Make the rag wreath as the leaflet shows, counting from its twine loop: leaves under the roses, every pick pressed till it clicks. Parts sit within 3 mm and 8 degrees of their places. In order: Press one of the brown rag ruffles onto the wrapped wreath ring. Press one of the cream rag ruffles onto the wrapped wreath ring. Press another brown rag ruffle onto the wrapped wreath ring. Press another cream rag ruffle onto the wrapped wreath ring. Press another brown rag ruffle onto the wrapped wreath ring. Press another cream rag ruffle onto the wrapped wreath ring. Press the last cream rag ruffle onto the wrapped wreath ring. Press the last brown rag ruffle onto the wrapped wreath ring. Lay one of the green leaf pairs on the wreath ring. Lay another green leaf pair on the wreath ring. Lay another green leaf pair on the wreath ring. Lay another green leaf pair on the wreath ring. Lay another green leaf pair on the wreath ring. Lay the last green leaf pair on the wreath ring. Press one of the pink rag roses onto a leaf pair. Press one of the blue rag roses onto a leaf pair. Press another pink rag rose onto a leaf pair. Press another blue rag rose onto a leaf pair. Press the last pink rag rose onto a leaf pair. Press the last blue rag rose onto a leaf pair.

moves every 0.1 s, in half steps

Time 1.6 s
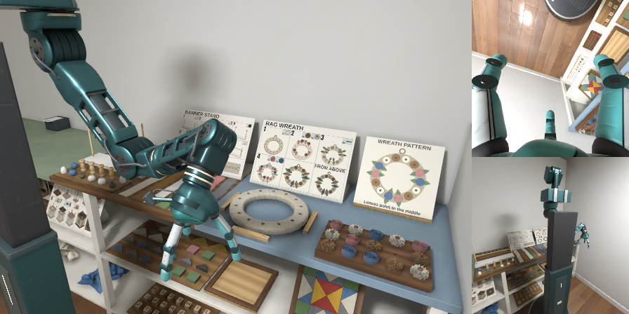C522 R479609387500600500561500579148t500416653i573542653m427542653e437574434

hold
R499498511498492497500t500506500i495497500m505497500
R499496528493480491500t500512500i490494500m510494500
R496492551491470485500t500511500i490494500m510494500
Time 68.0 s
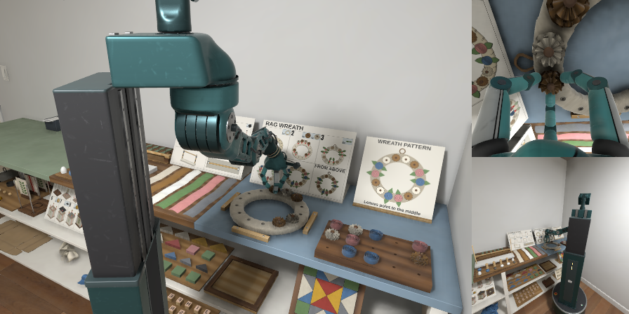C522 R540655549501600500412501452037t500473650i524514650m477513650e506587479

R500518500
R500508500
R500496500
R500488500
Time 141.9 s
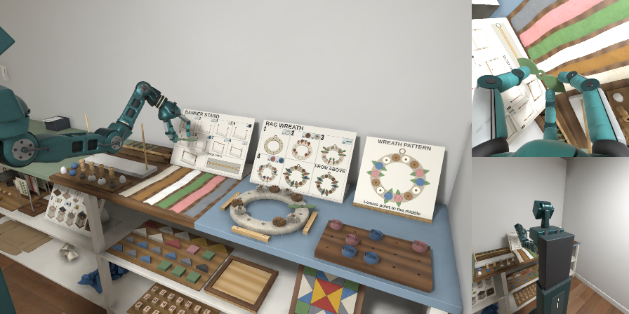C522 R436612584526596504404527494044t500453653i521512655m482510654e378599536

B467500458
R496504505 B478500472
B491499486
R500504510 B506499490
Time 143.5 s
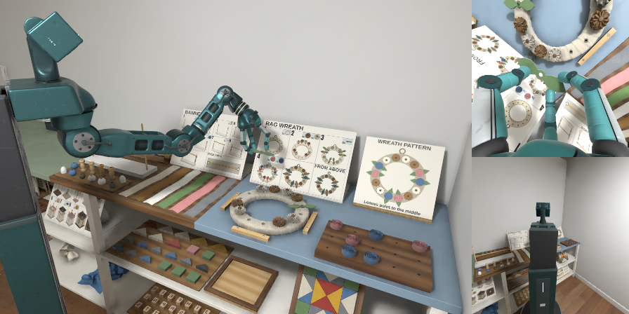C522 R518614556525597493410526534044t500453653i521512655m482510654e444600532

hold
hold
hold
hold
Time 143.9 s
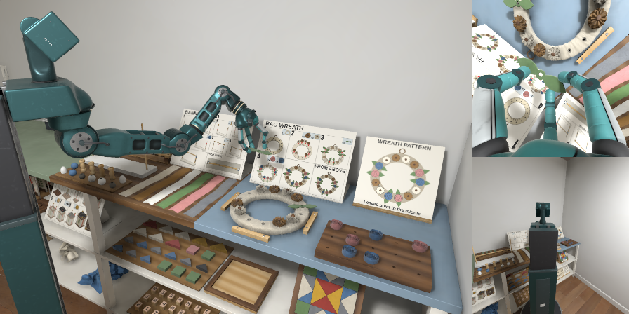C522 R517613556526596493410526534044t500453653i521512655m482510654e443599533

R500500500
hold
hold
hold
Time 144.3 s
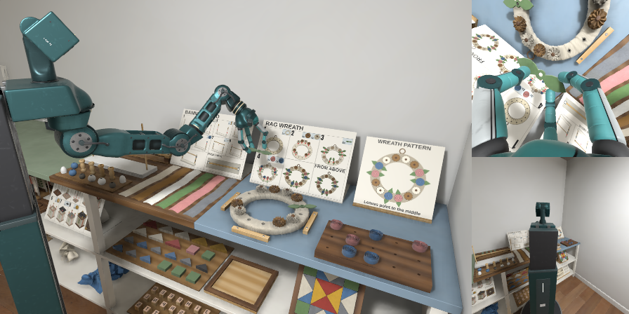C522 R517613556526596493410527534044t500453653i521512655m482510654e443599532

R499516498500506500500 B500500500
R496530495498514501500
R489546493497522500500
R487558490496528498500
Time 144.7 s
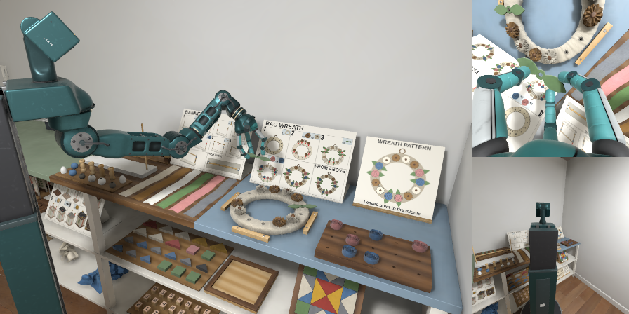C522 R515620554525596488415527544044t500453653i521512655m482510654e442602533

R487566490496532498500
R487566490496532498500
R487564490496532498500
R487564490496532498500
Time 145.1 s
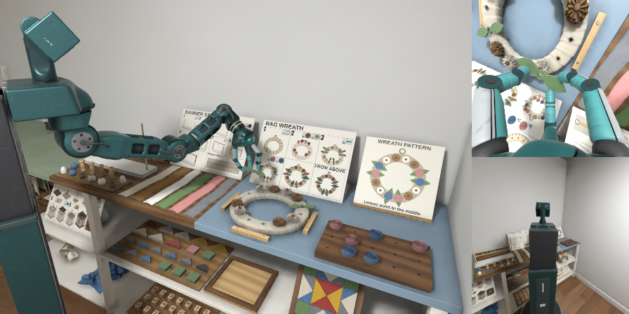C522 R512634552522595480428530563044t500453653i521512655m482510654e440606534

R487564490495530496500
R487562490496528495500
R491550492496524495500
R492536493498518497500
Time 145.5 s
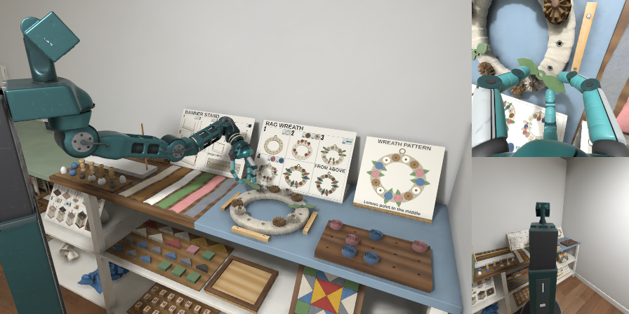C522 R510646550521594473443534575044t500453653i521512655m482510654e439606535

R495518496
R499506498500502500500
hold
hold
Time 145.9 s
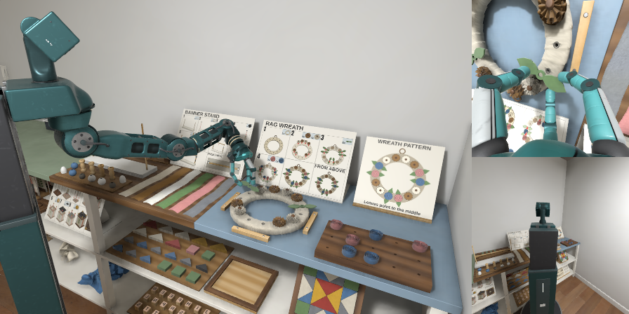C522 R510648549520594472445534576044t500453653i521512655m482510654e439605535

hold
R501508502505504504500
R501518502509506508500
R500522500508506507500
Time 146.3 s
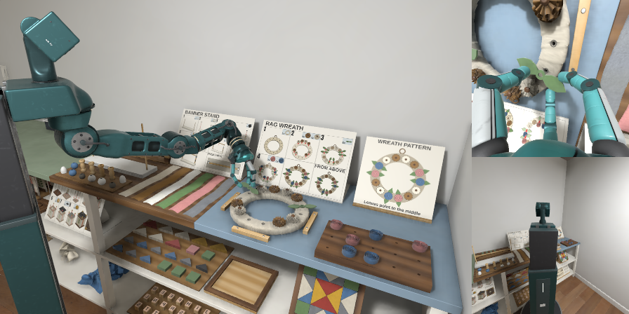C522 R510651550516596475446529579044t500453653i521512655m482510654e440603535

R499526498
R500526500
R498524501
R500514500
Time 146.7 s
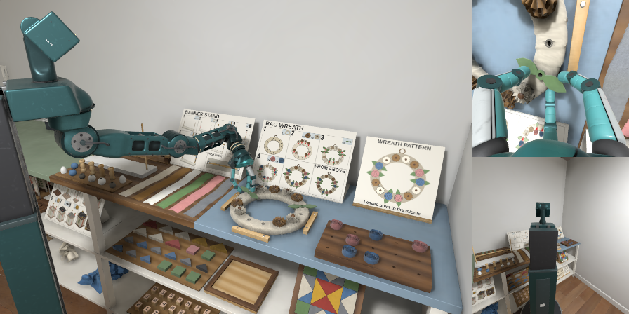C522 R509656550516596476446529579044t500453653i521512655m482510654e441602535

R500504500
hold
hold
R500500500i502501500m496502500
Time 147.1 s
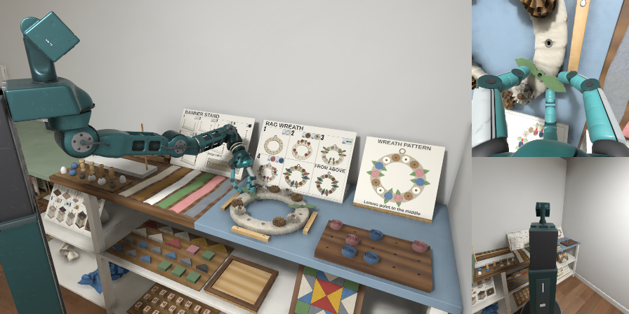C522 R509656550516596476446529579044t500453653i521512655m482510654e441602535

Ri504502500
Ri505503500
Ri503502500m497502500
Ri501501499m498501499
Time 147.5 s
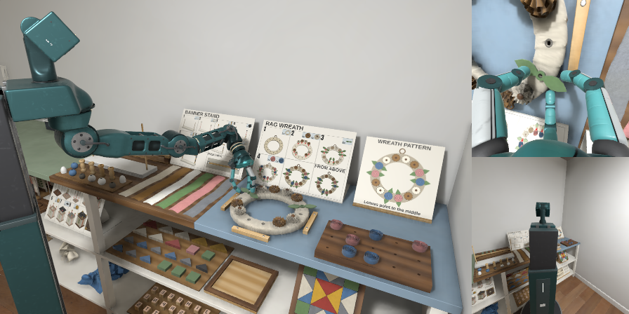C522 R510656550516596476446529579051t500453653i525514655m478513654e441602535

Ri501501499m498501499
hold
Ri501500499m499500499
hold
Ri500500499
Ri500500499
hold
R500498500
R500484500
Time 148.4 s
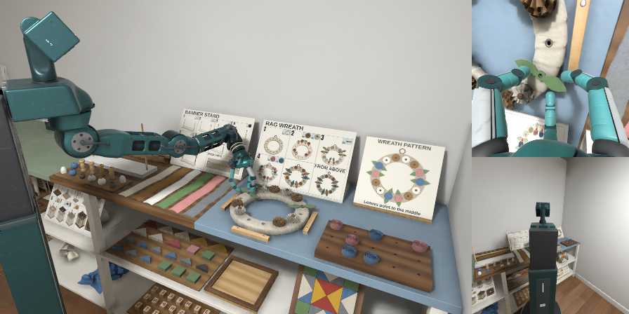C522 R509656550516596476446529579052t500453653i526515653m476514653e441602535

R500468500500498500500
R500452500501488502500
R500440500502476503500
R499432498504470502500
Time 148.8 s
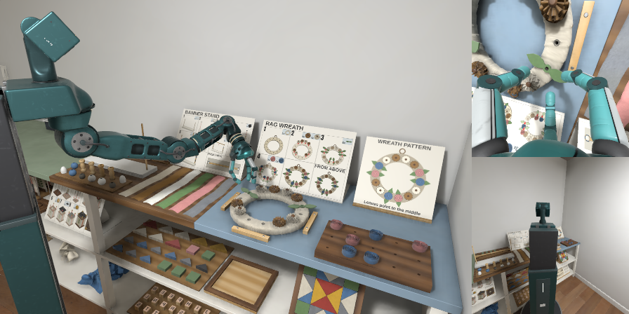C522 R510644550517596480437527573052t500453653i526515653m476514653e440607533

R500428497504468502500
R501432502501468502500
R506438511501468502500
R510448520500468500500
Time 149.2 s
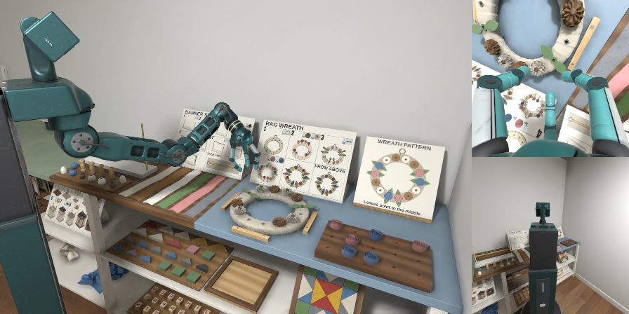C522 R511630551520597486421525556052t500453653i526515653m476514653e440610532

R515456526502466499500
R519468538502466499500
R523478543502468499500
R522488541502474499500
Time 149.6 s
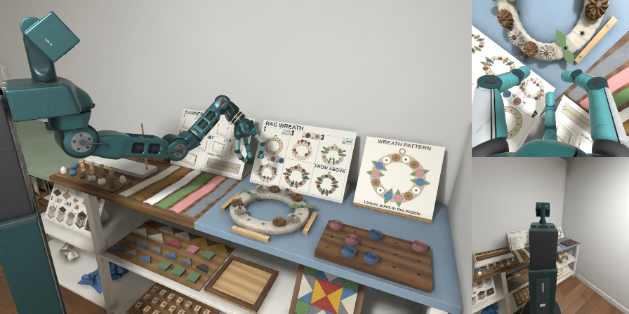C522 R515624559524597492410525535052t500453653i526515653m476514653e441605533

R519494534502482499500
R510498520502490499500
hold
R500500500
